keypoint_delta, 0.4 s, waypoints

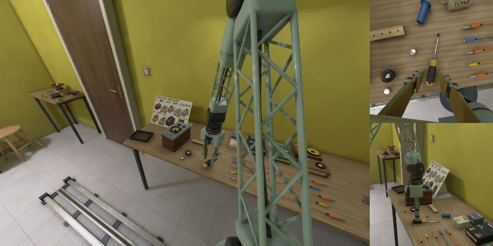R 166 660 585, 0 100 1, 72 0 -70, 50. Base. Head -24 32. Camera 722, 0 54 84, 100 0 0

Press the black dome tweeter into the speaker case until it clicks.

R419470553485501505516500493 B500500500
